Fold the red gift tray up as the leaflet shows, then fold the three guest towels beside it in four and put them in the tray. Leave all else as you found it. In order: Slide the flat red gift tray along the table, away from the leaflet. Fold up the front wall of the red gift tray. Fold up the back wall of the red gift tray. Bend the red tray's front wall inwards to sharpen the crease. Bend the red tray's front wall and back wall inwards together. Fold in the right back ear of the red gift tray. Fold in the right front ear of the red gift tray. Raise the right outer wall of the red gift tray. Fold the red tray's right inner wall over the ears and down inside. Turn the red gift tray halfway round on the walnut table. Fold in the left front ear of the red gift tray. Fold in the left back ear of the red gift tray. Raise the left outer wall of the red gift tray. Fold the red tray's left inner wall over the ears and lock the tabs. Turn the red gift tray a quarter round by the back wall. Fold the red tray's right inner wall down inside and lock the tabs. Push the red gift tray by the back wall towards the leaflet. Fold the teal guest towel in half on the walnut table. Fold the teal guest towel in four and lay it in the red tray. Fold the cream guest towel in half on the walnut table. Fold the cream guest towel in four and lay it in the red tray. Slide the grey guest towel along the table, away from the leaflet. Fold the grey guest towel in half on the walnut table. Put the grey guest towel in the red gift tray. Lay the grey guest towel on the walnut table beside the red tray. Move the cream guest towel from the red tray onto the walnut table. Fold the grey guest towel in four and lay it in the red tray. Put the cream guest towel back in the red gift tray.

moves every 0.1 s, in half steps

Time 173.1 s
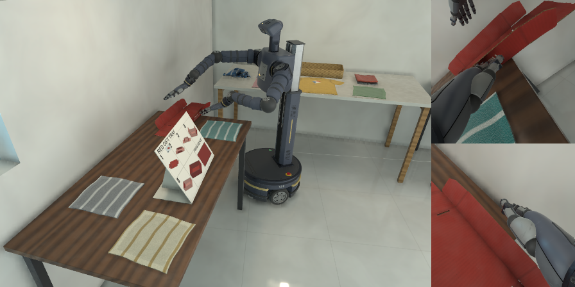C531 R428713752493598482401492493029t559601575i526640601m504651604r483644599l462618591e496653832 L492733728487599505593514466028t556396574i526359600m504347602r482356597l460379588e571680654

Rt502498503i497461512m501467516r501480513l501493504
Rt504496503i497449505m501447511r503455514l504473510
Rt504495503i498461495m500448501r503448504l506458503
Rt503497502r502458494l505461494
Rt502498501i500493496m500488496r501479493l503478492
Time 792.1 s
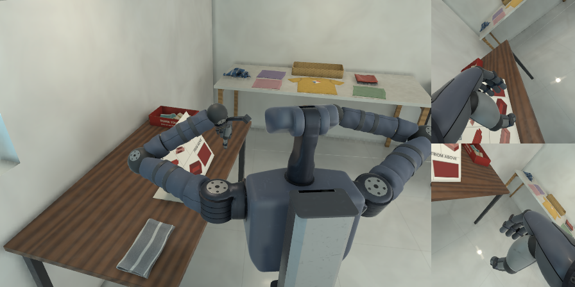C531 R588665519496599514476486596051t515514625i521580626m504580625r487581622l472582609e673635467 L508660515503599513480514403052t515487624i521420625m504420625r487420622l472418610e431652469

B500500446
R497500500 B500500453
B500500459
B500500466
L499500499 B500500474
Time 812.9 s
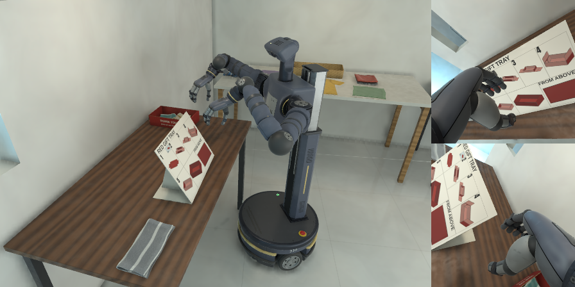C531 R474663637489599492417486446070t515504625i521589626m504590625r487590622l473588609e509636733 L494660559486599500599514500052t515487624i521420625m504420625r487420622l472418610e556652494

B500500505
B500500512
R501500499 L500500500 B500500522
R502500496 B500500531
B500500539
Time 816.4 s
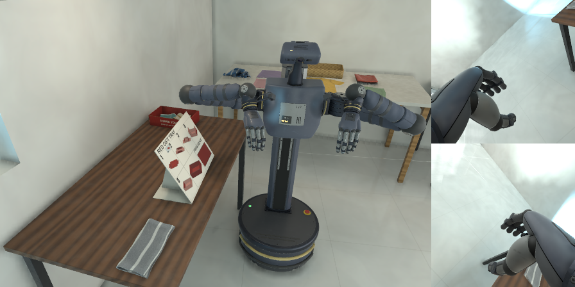C531 R536663511502599486516486402070t515504625i521589626m504590625r487590622l473588609e462636581 L616660498495599487539514591052t515487624i521420625m504420625r487420622l472418610e700652528

B535500500
B540500500
B544500500
B548500500
B553500500
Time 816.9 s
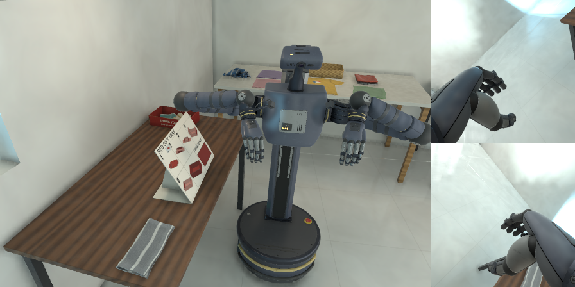C531 R532663489502599486516486402070t515504625i521589626m504590625r487590622l473588609e458636560 L611660476495599487539514591052t515487624i521420625m504420625r487420622l472418610e696652506

R500500500 B557500500
B561500500
B564500500
B567500500
B569500501
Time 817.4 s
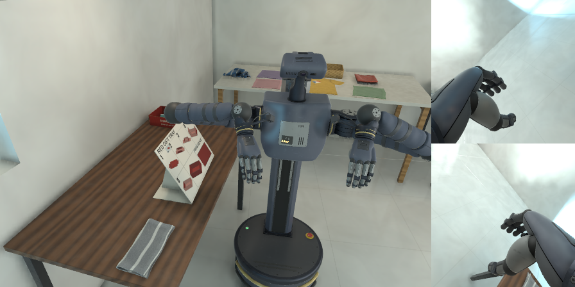C531 R526663457502599486516486402070t515504625i521589626m504590625r487590622l473588609e452636527 L605660444495599487539514591052t515487624i521420625m504420625r487420622l472418610e690652474

B571500501
B572500500
B574500500
B575500500
B575500500
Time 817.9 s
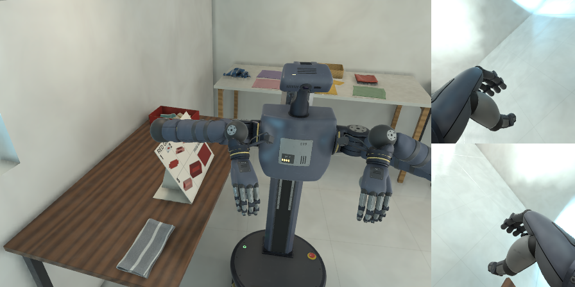C531 R519663418502599486516486402070t515504625i521589626m504590625r487590622l473588609e445636488 L598660405495599487539514591052t515487624i521420625m504420625r487420622l472418610e683652435

B575500500
L500500500 B575500501
B574500501
B573500500
B571500500
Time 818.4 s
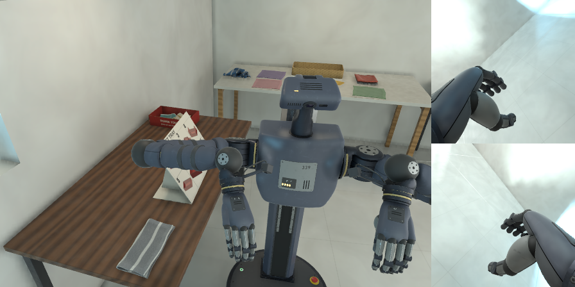C531 R512663379502599487516486402070t515504625i521589626m504590625r487590622l473588609e437636449 L591660366495599487539514591052t515487624i521420625m504420625r487420622l472418610e676652396

B569500500
B566500500
B563500500
B560500500
B557500501
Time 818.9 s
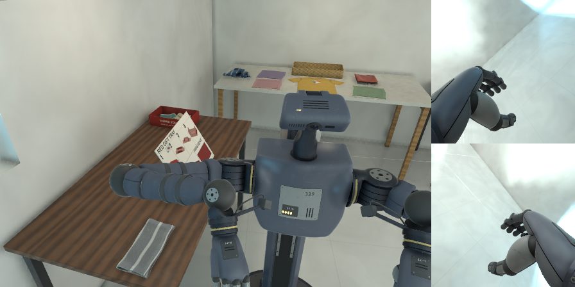C531 R505663344502599487516486402070t515504625i521589626m504590625r487590622l473588609e431636414 L584660331495599487539514591052t515487624i521420625m504420625r487420622l472418610e669652362

B553500501
B549500500
B544500500
B539500500
B534500500
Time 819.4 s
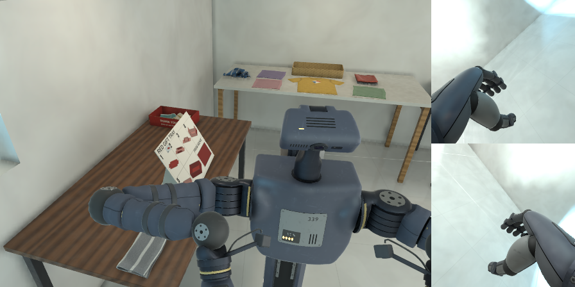C531 R501663319502599487516487402070t515504625i521589626m504590625r487590622l473588609e426636389 L580660306495599488539514591052t515487624i521420625m504420625r487420622l472418610e665652337

B529500500
B524500500
B519500500
B513500500
B507500500
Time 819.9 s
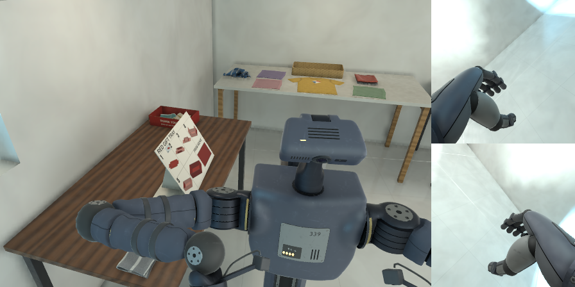C531 R498663307502599487516487402070t515504625i521589626m504590625r487590622l473588609e424636377 L578660294495599488539514591052t515487624i521420625m504420625r487420622l472418610e663652325

B503500499
B500500495
B500500488
B500500480
B500500473
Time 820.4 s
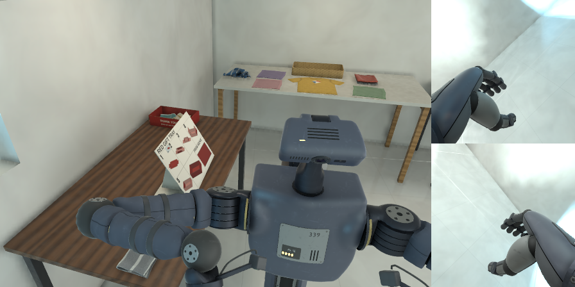C531 R495663308502599486513486402070t515504625i521589626m504590625r487590622l473588609e423636381 L574660293494599487542514590052t515487624i521420625m504420625r487420622l472418610e660652321

R497500500 L497500500 B500500467
B500500460
B500500454
R499500501 L497500500 B500500448
B500500443
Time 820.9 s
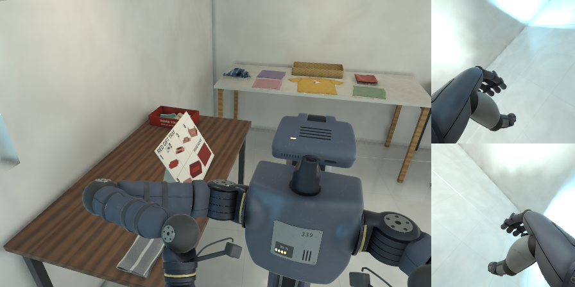C531 R479663319500599486498486401070t515504625i521589626m504590625r487590622l473588609e419636402 L555660292492599489555514582052t515487624i521420625m504420625r487420622l472418610e644652306

B500500438
B500500433
B500500429
B500500425
R499500501500502500500 B500500422
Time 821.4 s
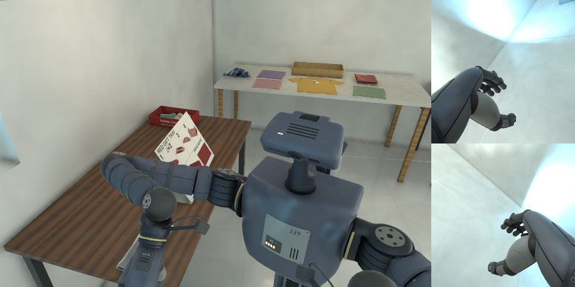C531 R458663342496599487473486405070t515504625i521589626m504590625r487590622l473588609e421636437 L524660296490599491574514566052t515487624i521420625m504420625r487420622l472418610e613652288

B500500419
B500500417
B500500415
B500500414
B500500414
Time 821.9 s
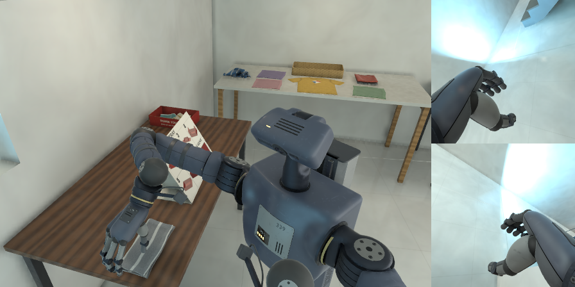C531 R440663376493599489444486418070t515504625i521589626m504590625r487590622l473588609e434636478 L489660312488599495591514540052t515487624i521420625m504420625r487420622l472418610e572652276

B500500414
B500500415
B500500416
B500500419
B500500422
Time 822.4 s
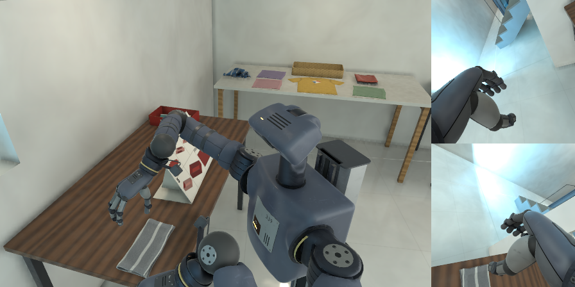C531 R434663414489599491422486439070t515504625i521589626m504590625r487590622l473588609e460636513 L461660338486599499599514510052t515487624i521420625m504420625r487420622l472418610e528652279

B500500425
B500500428
B500500432
B500500438
B500500443
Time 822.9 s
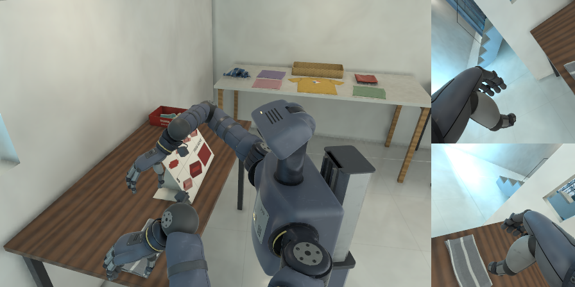C531 R438663446488599494409486462070t515504625i521589626m504590625r487590622l473588609e489636535 L444660366487599502598514484052t515487624i521420625m504420625r487420622l472418610e494652291

B500500448
B500500454
B500500461
R500500497 B500500467
B500500474
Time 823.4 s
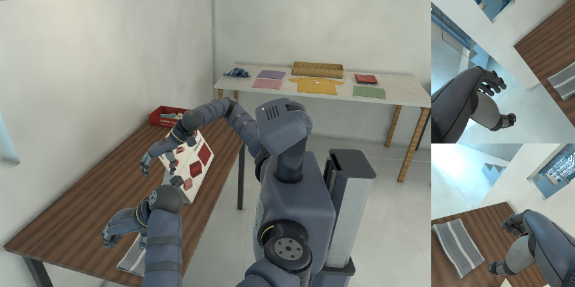C531 R445663465487599497404486477070t515504625i521589626m504590625r487590622l473588609e509636544 L438660385487599504594514468052t515487624i521420625m504420625r487420622l472418610e474652303

L500500497 B500500481
B500500488
R500498497500498500500 L502500496 B500500494
hold
hold
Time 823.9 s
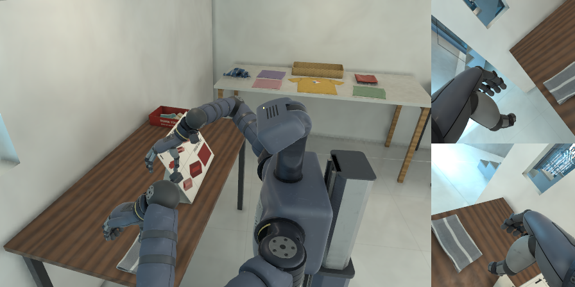C531 R447663469487599497403486480070t515504625i521589626m504590625r487590622l473588609e514636546 L437660390487599505592514464052t515487624i521420625m504420625r487420622l472418610e470652306

hold
hold
R492524491500488500500
R484550482501474499500
R481562479502470496500
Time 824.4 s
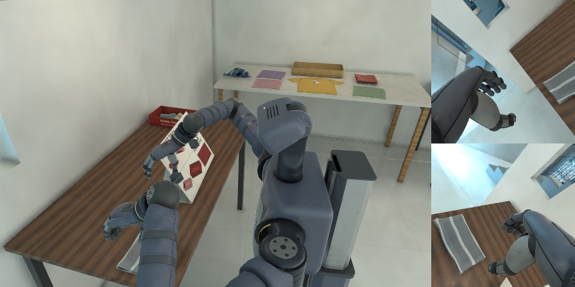C531 R445669467488599496406488469070t515504625i521589626m504590625r487590622l473588609e513638546 L437660389487599505592514464052t515487624i521420625m504420625r487420622l472418610e470652306

R480560478500470497500
R481560479501468499500
R482560481501468499500
R482560481501470499500
R481560479500470497500e481518491
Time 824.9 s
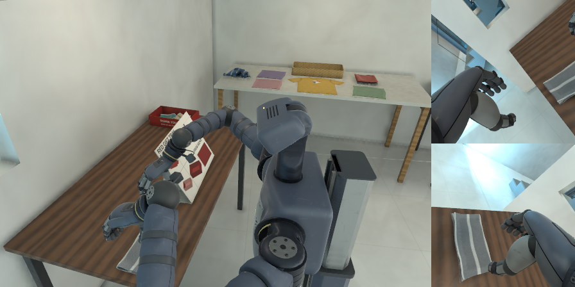C531 R440686461492600495418490443070t515504625i521589626m504590625r487590622l473588609e508646545 L437660389487599505592514464052t515487624i521420625m504420625r487420622l472418610e470652306

R482558481500470497500e479518489
R481556482501470499500
R482560481500470500500
R482562481500472500500
R482564481501474499500
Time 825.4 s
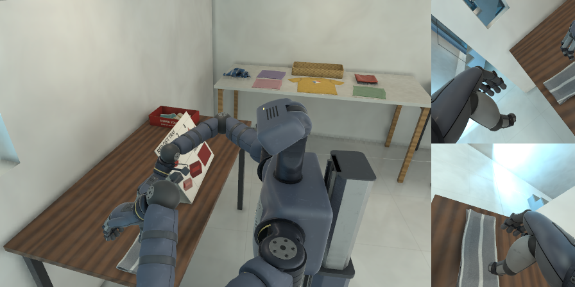C531 R435702456495600494437492423070t515504625i521589626m504590625r487590622l473588609e502653541 L437660389487599505592514464052t515487624i521420625m504420625r487420622l472418610e470652306

R481566479501474499500
R481566479500474500500
R482562481501474501500e473532476
R485558484503474500500e474530475
R486554485501474499500e473526474
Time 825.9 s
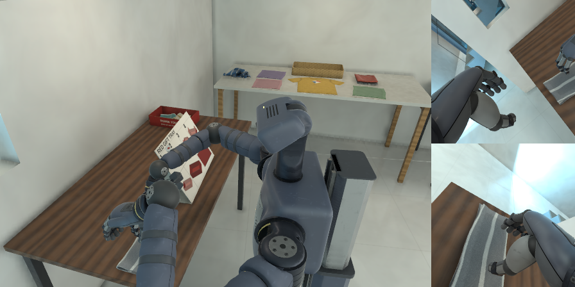C531 R430719451498600494457494410070t515504625i521589626m504590625r487590622l473588609e494662535 L437660389487599505592514464052t515487624i521420625m504420625r487420622l472418610e470652306

R490546490500476500500e480528478
R492538494501480501500
R496530498501488501500
R497528500500494500500
R499524499500496500500
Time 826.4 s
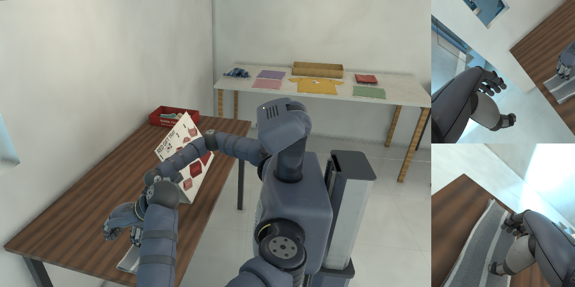C531 R429728450498600494469494405070t515504625i521589626m504590625r487590622l473588609e490669531 L437660389487599505592514464052t515487624i521420625m504420625r487420622l472418610e470652306

R499522499
R500520500500498500500
R500516500500498500500
R500512500
R500512500
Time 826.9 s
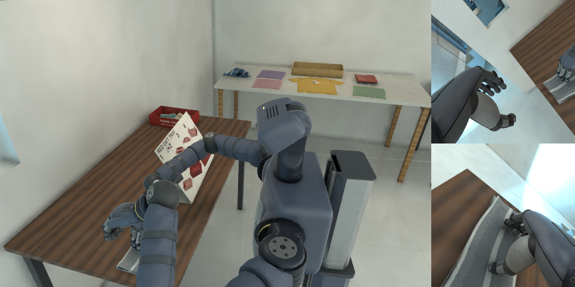C531 R429733449498600494471494404070t515504625i521589626m504590625r487590622l473588609e490671529 L437660389487599505592514464052t515487624i521420625m504420625r487420622l472418610e470652306

R500512500
R500510500
R500510500
R499512501
Rt500501500
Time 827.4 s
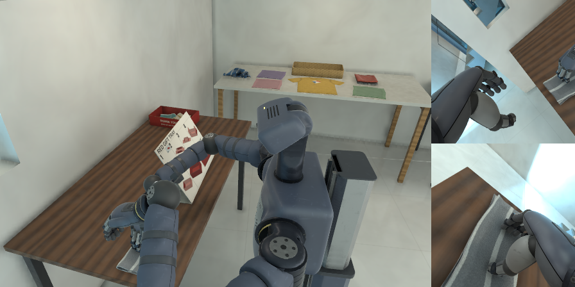C531 R428734449498600495471495404071t516503624i521589626m504590625r487590622l473588609e490672529 L437660389487599505592514464052t515487624i521420625m504420625r487420622l472418610e470652306

hold
R501512501
hold
Rt499504500i500498500m500497500r500498500l500501500
R501510501t500512500i499495500r500495500l500498500
R501510501501500499500t501524499i499489500m500494500r500495500
Rt502533496i499484499m500492499r500495500l499497500
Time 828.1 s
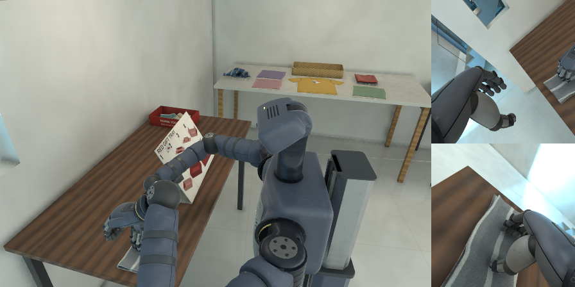C531 R428734450499600497471496404054t515515624i521582626m504585625r487585622l473586610e489672529 L437660389487599505592514464052t515487624i521420625m504420625r487420622l472418610e470652306

Rt502530495i500485499m500490499r500494500l499496500
R500508500t501520496i500486498m500488499r500490500l500491500
Rt500504500i500491499m500490500r500488500l500489500
Rt499497502m500493500r500489499l500489499
Rt499494502i500497500m500495500r500491499l500491499
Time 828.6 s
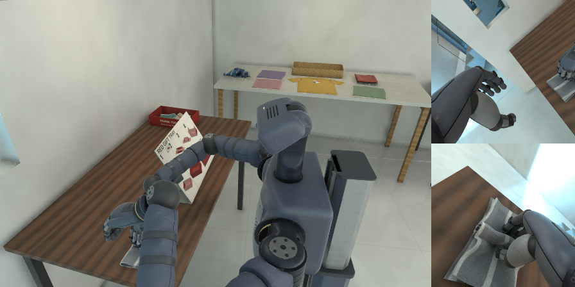C531 R428734449498600496471495404019t516536621i520568624m504571624r487570622l472572609e489672529 L437660389487599505592514464052t515487624i521420625m504420625r487420622l472418610e470652306

Rt499494502l500495500
Rt499492502i500502501m500501501r500500501l500501501
Rt499486502i501507501m500506501r500507501l500508501
Rt499483502i501510501m500508501r500511500l500511500
Rt499483502i500510501m500508501
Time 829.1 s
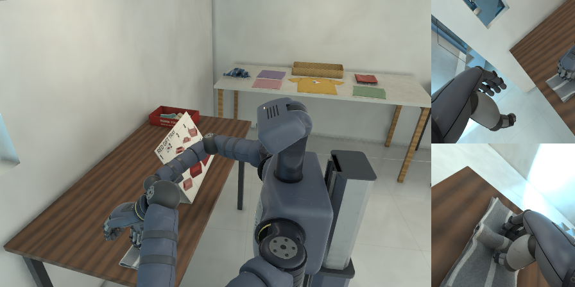C531 R428734449498600496471495404036t515524623i521574625m504575625r487575622l472578610e489672529 L437660389487599505592514464052t515487624i521420625m504420625r487420622l472418610e470652306

Rt500486501i500508500m500506500
Rt500488501
Rt500489500m500503500
Rt500497501i500498500m500498501r500498500l500498500
Rt501510499i500495500m500498500r500496500l500496500
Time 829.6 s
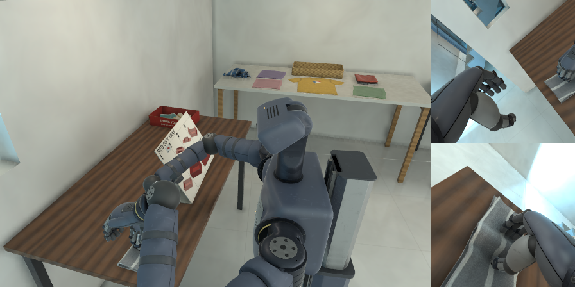C531 R428734449498600496471496404049t515515624i521579625m504579625r487577622l472579609e489672529 L437660389487599505592514464052t515487624i521420625m504420625r487420622l472418610e470652306

Rt502522497i500490499m500495499
Rt502532492i500486497m500493498
Rt502526493i500487498m500492499r500497500l500497500
Ri500489498m500493499r500495500l500495500
Rt500503500i500494499m500495500r500494500l500494500
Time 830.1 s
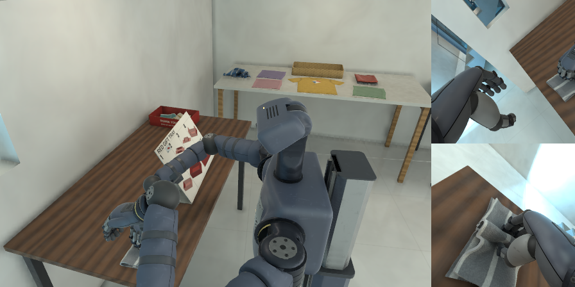C531 R428734449498600496471495404012t517541619i521567624m504570624r487571622l472573610e489672529 L437660389487599505592514464052t515487624i521420625m504420625r487420622l472418610e470652306

Rt500498502i500497500r500494500l500495500
Rt499496502m500498501l500496500
Rt499495502i500499501m500499501r500497500l500497500
Rt499494502i500500501r500497500l500497500
Rt499494502
Ri500501500
Rr500498500l501499500
Rt500495501
Rt500495502
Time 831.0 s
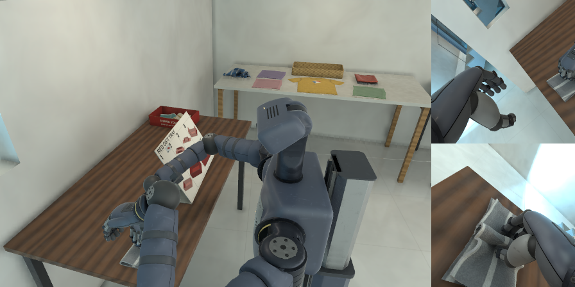C531 R428734449498600496471495404018t515534622i521566625m504568625r487564622l473566610e489672529 L437660389487599505592514464052t515487624i521420625m504420625r487420622l472418610e470652306

Rt500495502i500501501r500501500l500501500
R501506501501500499500t500494502i500499501m500498501r500502500l500502500
Rt500498500i500501500m500500501r500499500l500499500
R501506501t500503499i500498499m500498499
Rt500508498i500496499m500497499r500497500l500497500
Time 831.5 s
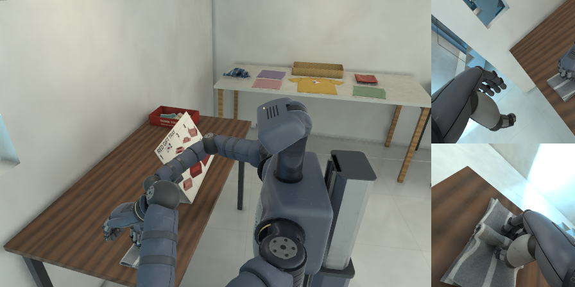C531 R428734449499600496471496404018t515534623i521566625m504567625r487563622l473565610e489672529 L437660389487599505592514464052t515487624i521420625m504420625r487420622l472418610e470652306

Ri500495499
Rt501506499
R501504501
Rt501505499
Rm500498500
R501502501i500496499r500499500l500499500
Rt500505498
Rm500498499
Rr500499500
R501500501
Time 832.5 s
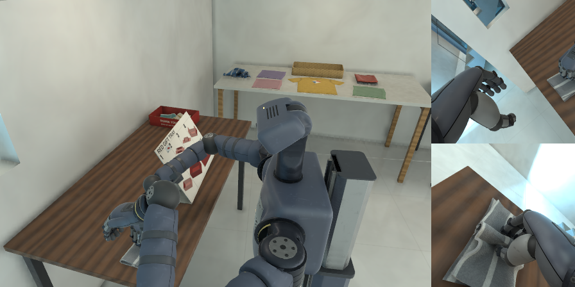C531 R428734450499600496471496404011t515538622i521564624m504565624r487562622l473563610e489672529 L437660389487599505592514464052t515487624i521420625m504420625r487420622l472418610e470652306

R501496501
R500490500
R500486500
R500480500e494482500
R500476500e496480501
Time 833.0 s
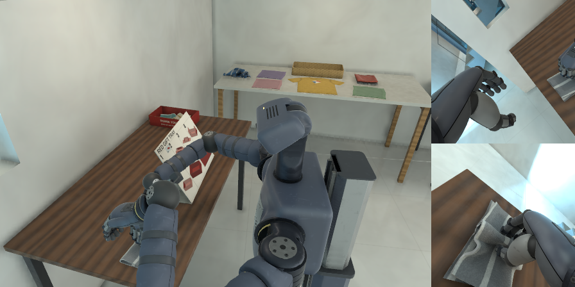C531 R428730450499600496471496404011t515538622i521563624m504565624r487562622l473563609e489670529 L437660389487599505592514464052t515487624i521420625m504420625r487420622l472418610e470652306

R500472500
R500470500
R500468500
R500468500
R500468500
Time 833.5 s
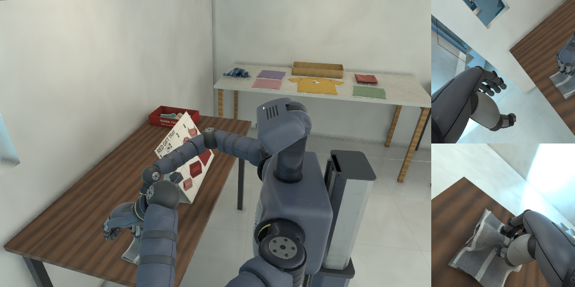C531 R428722450499600496471496404011t515538622i521563624m504565624r487561622l473563609e489666530 L437660389487599505592514464052t515487624i521420625m504420625r487420622l472418610e470652306

R500470500
R501482499
hold
hold
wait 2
R500498500
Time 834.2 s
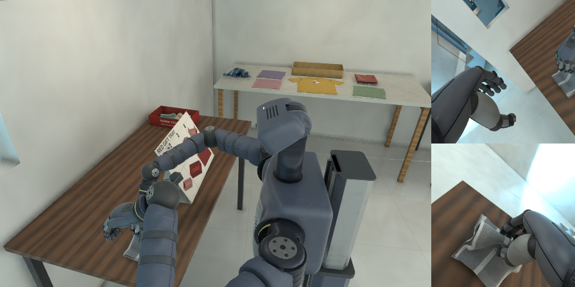C531 R428719450499600496471496404011t515538622i521563624m504565624r487561622l473563609e489664530 L437660389487599505592514464052t515487624i521420625m504420625r487420622l472418610e470652306

R501490501
R503468503499506501500
R504450507499510501500
R507444507497512500500
R508446509496512501500t501505499e515470516
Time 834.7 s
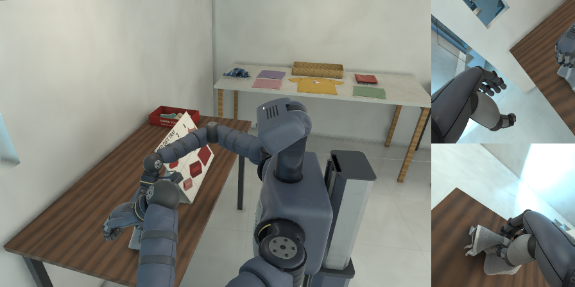C531 R430709451498600495464494407011t515538622i521563624m504565624r487561622l473563609e491660533 L437660389487599505592514464052t515487624i521420625m504420625r487420622l472418610e470652306

R508450509496514501500
R508452512496518501500
R511454512497522503500i499496499
R514456512497526503500r501499499
R514456512499528501500m500498500
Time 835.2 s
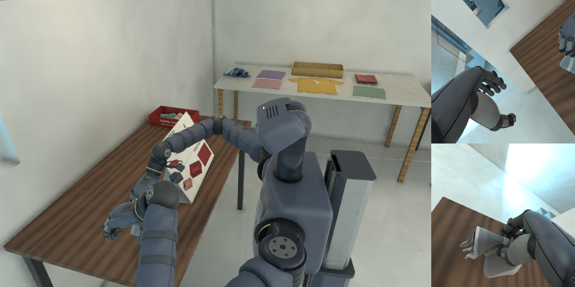C531 R432697454495600492447491416010t514539622i521563624m504565624r488561622l473563610e497653538 L437660389487599505592514464052t515487624i521420625m504420625r487420622l472418610e470652306

R515458513499528501500l500499500
R516460515497528503500
R518462516496528501500
R518464516496528501500i500496499e528476515
R519466518499528501500t502505498
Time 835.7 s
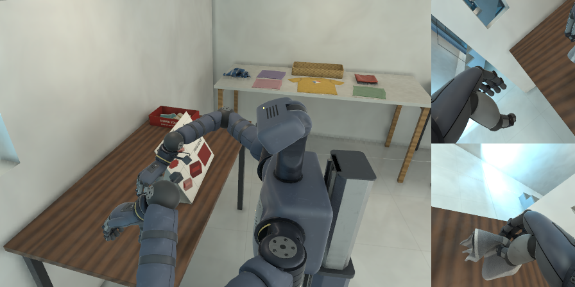C531 R436686458491599491427487433010t514538623i521562624m504564625r488561621l473562609e505647543 L437660390487599505592514464052t515487624i521420625m504420625r487420622l472418610e470652306

R519468518499526501500r500499500
R518470519499526501500
R515472522499528501500
R516472523500528500500
R517472525500528500500
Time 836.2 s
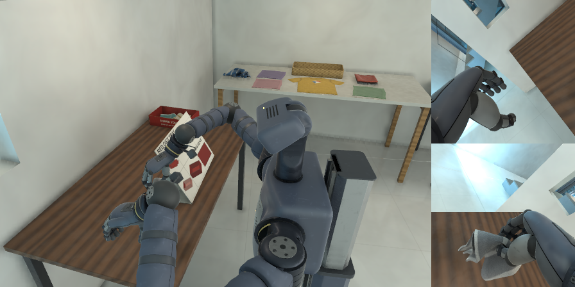C531 R441678464488599493413486453010t513538622i521562624m504564625r488560621l473562609e511643546 L437660389487599505592514464052t515487624i521420625m504420625r487420622l472418610e470652306

R517474525500528500500
R517476528501528499500
R517476530501528499500
R519476532500526500500
R519478532500526500500
